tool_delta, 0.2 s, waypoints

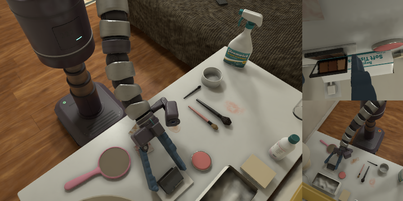R 98 707 237, 58 50 -64, 74 0 67, 100. Camera 745, 0 81 59, 100 0 0

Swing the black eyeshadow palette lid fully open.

R498501501500500500500
